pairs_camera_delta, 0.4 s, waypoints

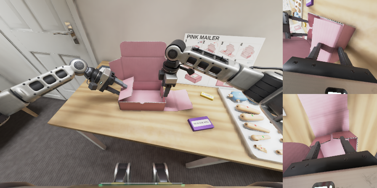R 124 -25 506, -1 65 76, -2 76 -65, 66. L -106 -23 501, 75 42 50, -66 53 54, 56. Base. Head 0 49. Camera 1247, 0 -66 -75

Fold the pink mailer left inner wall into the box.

R: position x=+0 y=+10 z=+8 rotation rx=-0.7 ry=+0.1 rz=-0.5 grip=+1 | L: position x=+8 y=+1 z=+8 rotation rx=+5.3 ry=-13.0 rz=+10.9 | base forward=+0 left=+0 turn_left=+0.0
